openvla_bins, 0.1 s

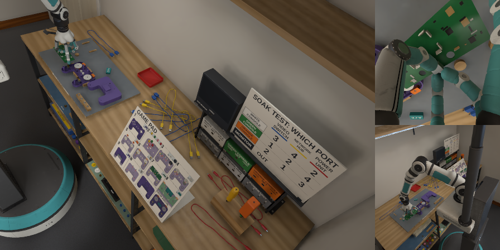R -710 -434 1612, -17 61 78, 79 -38 47, 11, tips 0 -14 133, 93 -31 143, 8 11 133, -8 11 133, -93 -30 143. Base. Camera 1983, 17 -61 -78

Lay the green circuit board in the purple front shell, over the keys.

139 136 124 128 127 127 0 128 128 128 128 128 128 128 128 128 128 128 128 128 128 128 128 128 128
